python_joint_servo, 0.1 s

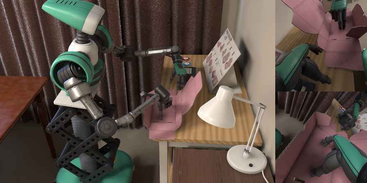R joints 41 26 -42 99 68 -78 -44, 449 -17 815, 1 2 -100, 2 100 2, 90, tips 15 -8 124, 23 97 126, 6 98 124, -10 41 65, -22 40 59. L joints 39 42 -20 80 86 -85 -43, 510 250 836, -23 -19 -95, -53 85 -4, 89, tips 15 5 125, 24 -98 125, 6 -99 126, -10 -40 66, -22 -39 60. Torso joints 235. Base. Camera 560 -1391 1798, -15 84 -52, 99 14 -5
right.servo_j([0.713, 0.457, -0.730, 1.729, 1.186, -1.365, -0.776])
right.gripper.move(0.090)
right.move_thumb(0.015, -0.008, 0.124)
right.move_index(0.023, 0.097, 0.126)
right.move_middle(0.006, 0.098, 0.124)
right.move_ring(-0.010, 0.041, 0.065)
right.move_little(-0.022, 0.040, 0.059)
left.servo_j([0.676, 0.727, -0.347, 1.404, 1.500, -1.484, -0.742])
left.gripper.move(0.089)
left.move_thumb(0.015, 0.005, 0.125)
left.move_index(0.024, -0.098, 0.125)
left.move_middle(0.006, -0.099, 0.126)
left.move_ring(-0.010, -0.040, 0.066)
left.move_little(-0.022, -0.039, 0.060)
torso.move(0.235)
base.move(0.000, 0.000, 0.000)

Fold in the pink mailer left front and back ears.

right.servo_j([0.696, 0.456, -0.736, 1.697, 1.187, -1.349, -0.807])
right.gripper.move(0.087)
right.move_thumb(0.015, -0.003, 0.125)
right.move_index(0.023, 0.098, 0.126)
right.move_middle(0.006, 0.098, 0.125)
right.move_ring(-0.010, 0.041, 0.064)
right.move_little(-0.021, 0.040, 0.059)
left.servo_j([0.823, 0.628, -0.408, 1.201, 1.445, -1.484, -0.771])
left.move_index(0.024, -0.099, 0.125)
left.move_ring(-0.010, -0.039, 0.066)
left.move_little(-0.021, -0.039, 0.060)
torso.move(0.234)
